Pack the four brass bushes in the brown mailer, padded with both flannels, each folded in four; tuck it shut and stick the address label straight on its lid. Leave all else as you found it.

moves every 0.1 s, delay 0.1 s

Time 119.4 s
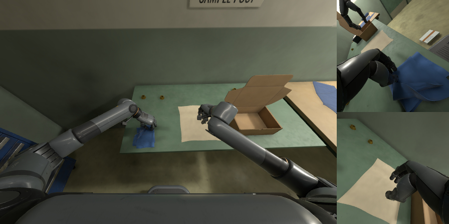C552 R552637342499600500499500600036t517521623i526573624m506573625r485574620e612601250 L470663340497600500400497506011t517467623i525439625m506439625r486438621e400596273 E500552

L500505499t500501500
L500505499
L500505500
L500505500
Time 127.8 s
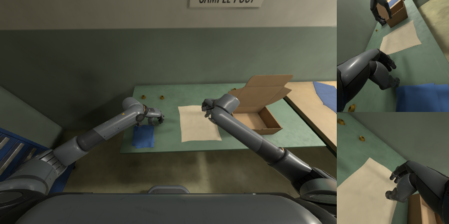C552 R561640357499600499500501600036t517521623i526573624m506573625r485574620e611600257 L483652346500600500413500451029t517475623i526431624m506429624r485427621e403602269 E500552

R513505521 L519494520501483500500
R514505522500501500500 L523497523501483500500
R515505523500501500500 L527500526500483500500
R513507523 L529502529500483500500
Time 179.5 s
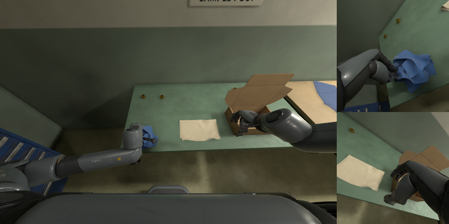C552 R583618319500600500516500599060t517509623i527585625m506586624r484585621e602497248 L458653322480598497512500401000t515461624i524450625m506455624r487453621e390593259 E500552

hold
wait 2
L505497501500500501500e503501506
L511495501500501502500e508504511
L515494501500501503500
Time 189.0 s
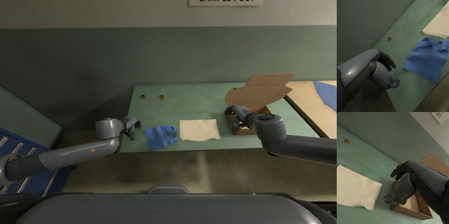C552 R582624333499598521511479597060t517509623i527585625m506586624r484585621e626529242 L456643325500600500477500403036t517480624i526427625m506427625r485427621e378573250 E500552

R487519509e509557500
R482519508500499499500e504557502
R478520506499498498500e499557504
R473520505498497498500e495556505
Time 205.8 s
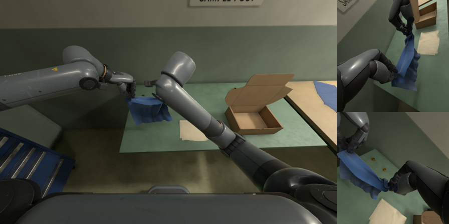C552 R501594345500600500485500599000t514541624i524549625m506548625r487547621e564606289 L457594345500600500432500427000t515460624i524446626m506449625r487452621e379541262 E500552

hold
R500505496 L499505496
R498511492 L498511492500501500500
R497513489 L497513489
R497513489 L497513489
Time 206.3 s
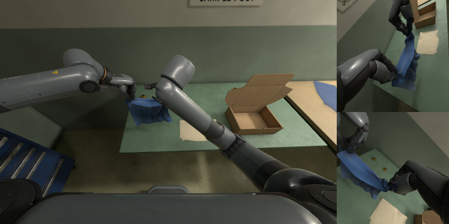C552 R501596343500600500485500599000t514541624i524550625m506548625r487547621e565607287 L457596343500600500431500427000t515460624i524446626m506449625r487452621e379540260 E500552

R497514490 L497515490
R496517493 L497517494
R497518500 L497518500
R497519506 L498519507
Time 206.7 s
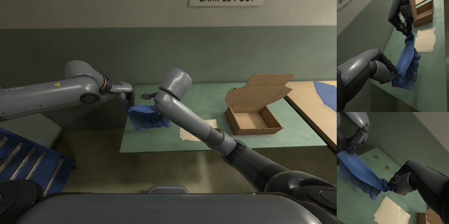C552 R499603340500600500485500599000t514541624i524550625m506548625r487547621e566610283 L456603340500600500431500428000t515460624i524447626m506449625r487452621e378541258 E500552

R499518513 L499517514
R500516519 L500515519
R500514522 L500515522
R500515523 L500515523
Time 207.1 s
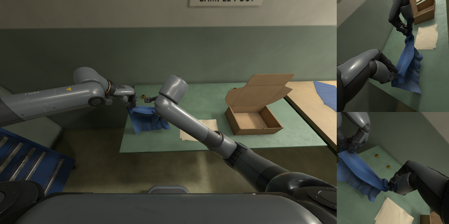C552 R499611345500600500485500599000t514541624i524550625m506549625r487547621e568611282 L455611345500600500431500428000t515460624i524447626m506449625r487452621e379546262 E500552

R501516523 L500515523e506513518
R501516523 L501516522
R501516523 L501516523
R502517523e502496505 L501516523
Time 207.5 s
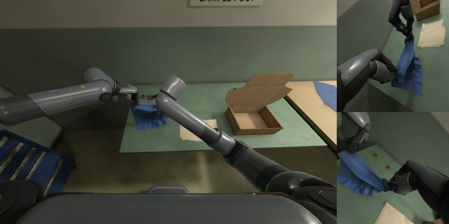C552 R499618355500600500485500599000t514541624i524550625m506549625r487547621e568610283 L455618355500600499431499428000t515460624i524447626m506449625r487452621e382553270 E500552

R502517522e502496505 L502517522
R502516521e500496505 L502517521
R501515521 L501515521
R501515520 L501514520501500500500
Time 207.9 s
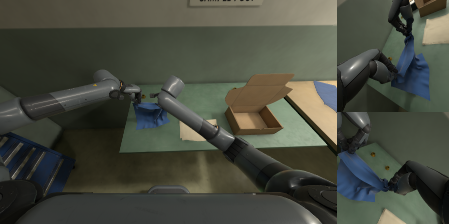C552 R499625364500600500486500599000t514541624i524550625m506549625r487547621e568608285 L456625365500600499431499428000t515460624i524447626m506449625r487452621e386559277 E500552

R501514518 L502514518
R501513518 L502513517
R501512517 L501512516
R502512515 L501511516
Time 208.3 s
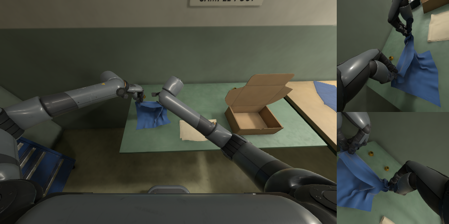C552 R500631373500600500486500599000t514541624i524550625m506549625r487547621e566606288 L456631373500600500431500428000t515460624i524447626m506449625r487452621e391564283 E500552

R501511514 L501511515
R501510514 L501510513
R501510513 L501509513
R501509511 L501508512
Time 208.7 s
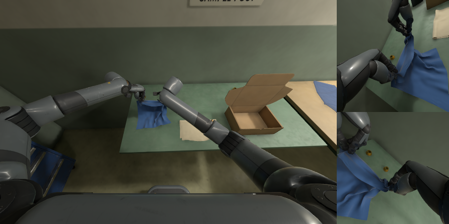C552 R500636380500600500486500599000t514541624i524550625m506549625r487547621e564605290 L457637379500600500431500428000t515460624i524447626m506449625r487452621e396568288 E500552

R501505507 L501505507
hold
R500499499
hold
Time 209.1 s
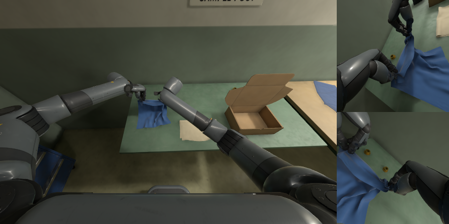C552 R500639383500600500486500599000t514541624i524550625m506549625r487547621e563604290 L457639383500600500431500428000t515460624i524447626m506449625r487452621e398570290 E500552

hold
hold
R500505503500499500500 L499506500
R499509506 L499511499500499500500
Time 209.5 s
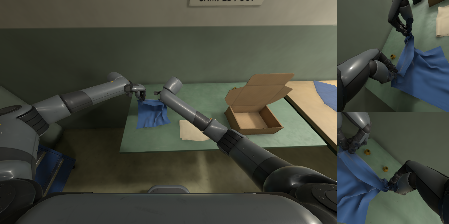C552 R500639383500600500486500599000t514541624i524550625m506549625r487547621e563604291 L457639383500600500431500428000t515460624i524447626m506449625r487452621e398570290 E500552

R498510508500498500500 L499513499500498500500
R499510508 L499513498500498500500e500502499
R499512508500498500500 L499513493500498500500
R498514507501497500500 L499511489501498500500
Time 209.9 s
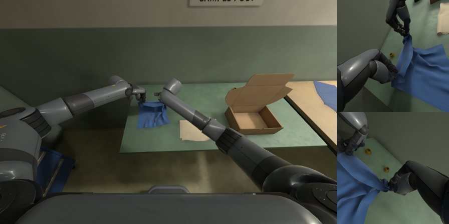C552 R500643386500600500483500599000t514541624i524550625m506549625r487547621e561603292 L457644382500600500433500426000t515460624i524447626m506449625r487452621e399571290 E500552

R498515500501497500500 L499510485500498500500
R498515493500498500500 L499507482500498500500
R499512486500498500500 L499507480
R499509482 L499508480500499500500
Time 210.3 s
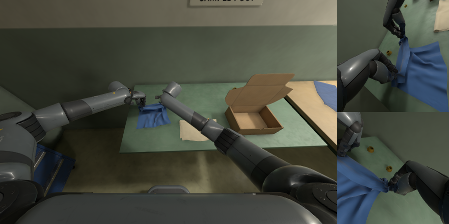C552 R499650386500600500479500598000t514541624i524549625m506549625r487547621e560603291 L456648376500600500435500424000t515460624i524446626m506449625r487452621e396573286 E500552

R500510480500499500500 L499509480
R499510480500498500500 L499511480500498500500
R499511481e509507489 L500512482
R499511482 L499513483500499500500
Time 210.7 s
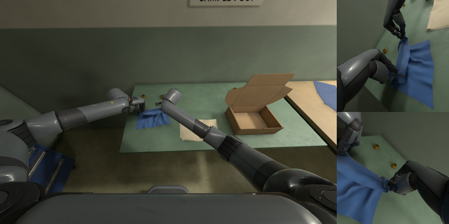C552 R498654378500600500477500597000t514541624i524549625m506549625r487547621e563608286 L456652368500600500437500423000t515460624i524446626m506449625r487452621e392574280 E500552

R499512484 L499514485
R499513484500499500500 L500514485500499500500
R499511486 L500513487
R499510487 L499512488500499500500
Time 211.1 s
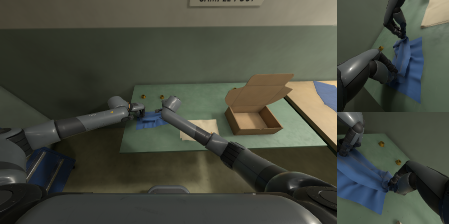C552 R498659371500600501476499597000t514541624i524549625m506549625r487547621e566612281 L456659361500600500438500422000t515460624i524447626m506449625r487452621e390578275 E500552

R499510488 L500511489
R499510489499499500500 L500510489
R500508490 L500509490499499500500
R500507491 L499508492
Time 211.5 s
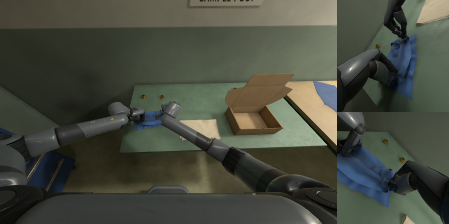C552 R498664365500600500475500597000t514541624i524549625m506549625r487547621e567614277 L456664356500600500438500421000t515460624i524447626m506449625r487452621e389581272 E500552

R500504495 L500505495
R500502498
hold
hold
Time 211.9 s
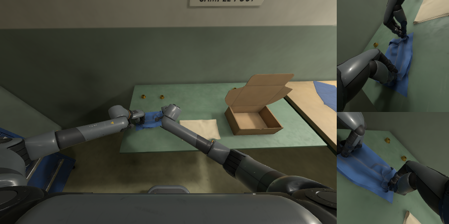C552 R498666363500600500475500597000t514541624i524549625m506549625r487547621e568615275 L456666353500600500439500421000t515460624i524447626m506449625r487452621e389582271 E500552

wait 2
Rt508534482i498479489m500490494
Rt506522490i499489495m500499498r499506501
Rt504500498i501507500m500510499r499513501
Rt503482501i502520500m500517500r498522501
Rt502477501i502521500m500518500
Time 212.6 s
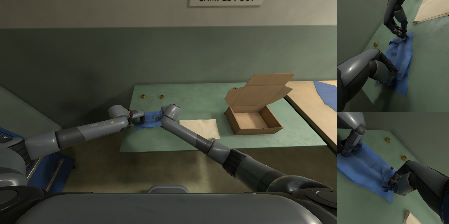C552 R498666363500600500475500597000t514542622i524553625m506554624r487556622e568615275 L456666353500600500439499421000t515460624i524447626m506449625r487452621e389582271 E500552

Rt502479501i502518500m500514501r499509499
Rt501492500i501507500m500508500r499506499
hold
Ri500499500r500503500
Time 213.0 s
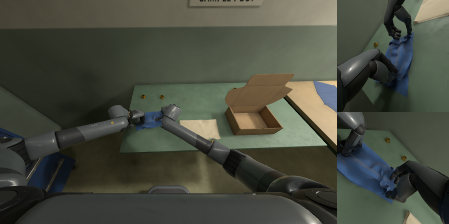C552 R498666363500600500475500597035t517520624i526573625m506571625r485570621e568615275 L455666354500600500439499421000t515460624i524447626m506449625r487452621e389582271 E500552

Rt500501500
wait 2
R503494500500498500500
R507488499500495500500
R511484499500494500500
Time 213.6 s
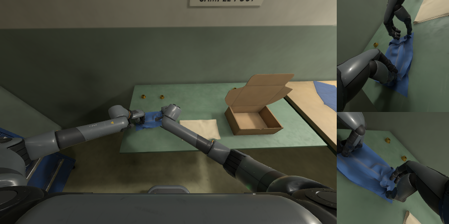C552 R498665363500600500474500596034t517521624i526572625m506572625r485572621e569615275 L456666353500600500439499421000t515460624i524447626m506449625r487452621e389582271 E500552

R512482499500493500500
R513482500500490500500
R515483502500487500500
R515486503500486500500
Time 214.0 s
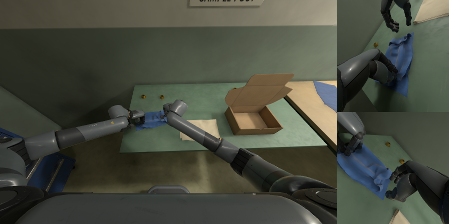C552 R503658363500600500462500593034t517521624i526572625m506572625r485572621e576613276 L455666354500600500439499421000t515460624i524447626m506449625r487452621e389582271 E500552

R514489504500487500500
R513492503500488500500
R511493503500490500500
R506496502500494500500
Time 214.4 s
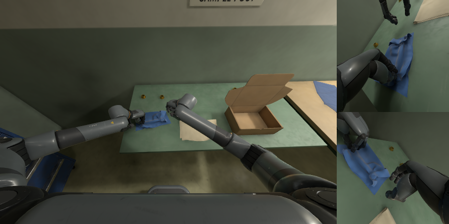C552 R509653364500600500444500583034t517521624i526572625m506572625r485572621e584608278 L455666353500600500439499421000t515460624i524447626m506449625r487452621e389582271 E500552

hold
hold
L498500497
L497501494501500500500
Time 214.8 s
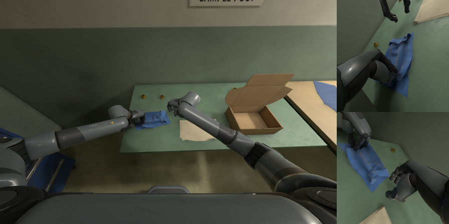C552 R511652365500600500440500580034t517521624i526572625m506572625r485572621e586607279 L455666353500600500439499421000t515460624i524447626m506449625r487452621e389582271 E500552

L496501493
L496501493500499499500
hold
L499500499500500500500
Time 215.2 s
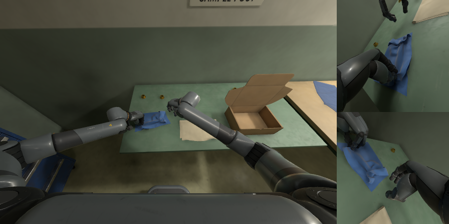C552 R511652365500600500440500580034t517521624i526572625m506572625r485572621e586607279 L454666351500600500439500420000t515460624i524447626m506449625r487452621e387582268 E500552

L500500500
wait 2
Li498525488m500510494
Lt505476489i499515493m500504496r500494501
Lt502499497i500496499m500490499r499490500
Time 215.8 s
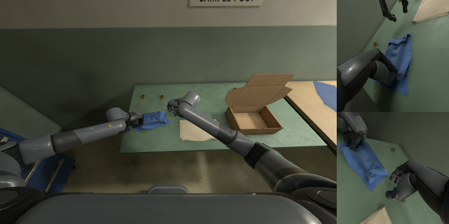C552 R511652365500600500440500580034t517521624i526572625m506572625r485572621e586607279 L454666351500600500439500420000t515460624i524446626m506449625r487452621e387582268 E500552

Lt502515500i501486499m500486500r498481500
Lt502519501i502483500m500487500r499486500
Li501485499m500488500r499491500
Lt500507501i501494500m500494500r499494500
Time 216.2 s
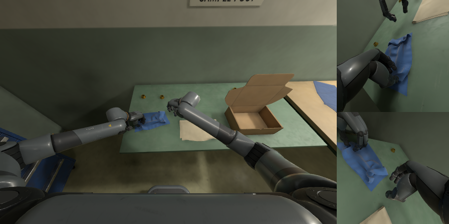C552 R511652365500600500440500580034t517521624i526572625m506572625r485572621e586607279 L454666351500600500439500420023t517473624i525432625m506434625r486435621e387582268 E500552

hold
Li500501500
hold
Lr500499500
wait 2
R496499500500496500500t500506500i499495500m500495500r500495500 L499496500t500505499i500495500m500495500r500495500
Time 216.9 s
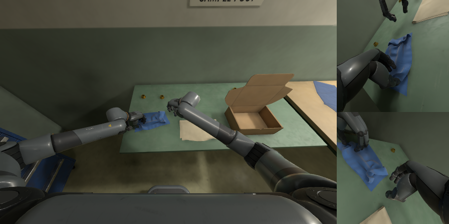C552 R511652365500600500440500580034t517521624i526572625m506572625r485572621e586607279 L454666351500600500439500420030t517477624i526430625m506430625r485430621e387582268 E500552

R492499501500491499500 L499492499t500510499i501490500m500490500r499490500
R490499501500489499500i499494500m500495500r500495500 L499490499
R489499501500489500500t500505500i499494500m500495500r500495500 L498490500t500506500
R487499501500488500500t500504500m500495500r500495500 L497488500
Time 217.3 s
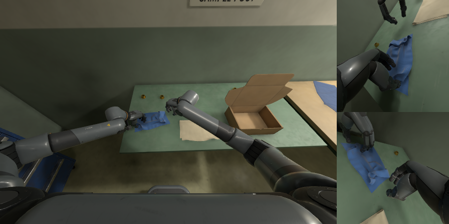C552 R508651365500600500432500573024t517527624i525567625m506567625r486568621e585605282 L453663350500600500439501420046t517484623i526422625m506422625r485422621e386580267 E500552

R486499502500486500500t500502500i500499500m500499500 L497487499
R485499502500485500500t500506499i500496499m500498500 L494487499
R485499502500484500500t500502500i500499500 L492488500500501500500
R484500502500483500500t500504499i500497499m500498499 L489489500500502500500
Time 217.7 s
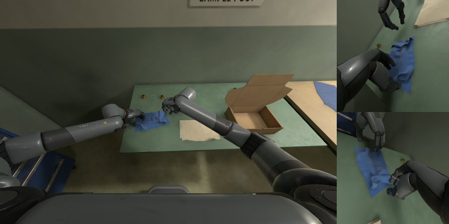C552 R502651366500600500418500558016t517531624i525563625m506564625r486563621e582601287 L451658350500600500439500420050t517487624i527420625m506420625r484420621e384576267 E500552

R483500502500482500500t500499500i500501500m500499500 L488490499499502500500
R482502502500482499500 L486490498499503500500
R482503502500482499500 L485491498500503500500
R483504501500483499500 L486493499500502500500
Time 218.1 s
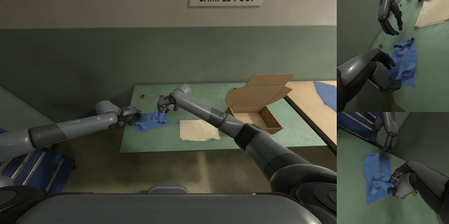C552 R494651366501600500406501534013t517532623i525562624m506562625r486563621e576597294 L446654350500600500437500423050t517487624i527420625m506420625r484420621e382569266 E500552

R484505501500484499500 L487493499500502500500
R486506500500485499500 L487493499500502500500
R487506500500486499500 L488494499500502500500
R488505500500487498500 L490495499500502500500
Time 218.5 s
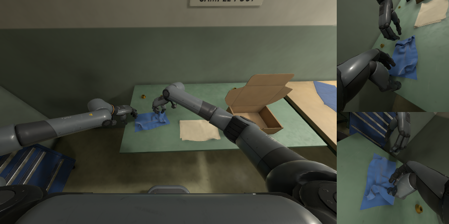C552 R487654367502600500400502509014t517532623i525562624m506562625r486563621e566593300 L440650349500600500434500425050t517487624i527420625m506420625r484420621e380563264 E500552

R489505501500488499500 L490495499500502500500e498487499
R490505501500489499500 L491496499
R491504500500490499500 L492495500500501500500
R494502500
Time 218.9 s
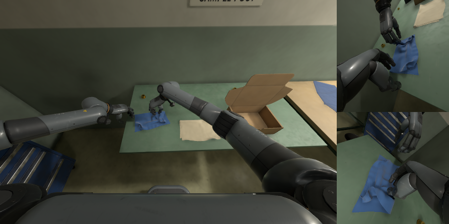C552 R482656367503600500401503490014t517532623i525562624m506562625r486563621e555589303 L436648349500600501432501427050t517487624i527420625m506420625r484420621e379558263 E500552

hold
L500500500
hold
hold
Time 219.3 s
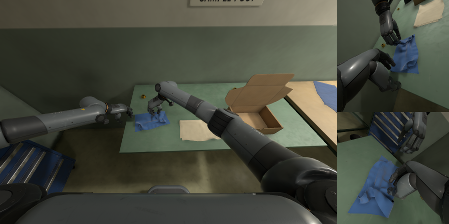C552 R481656367504600500401504485014t517532623i525562624m506562625r486563621e552587303 L435648349500600500432501427050t517487624i527420625m506420625r484420621e379557263 E500552

hold
R497503498
R494505496
R492508495500499500500
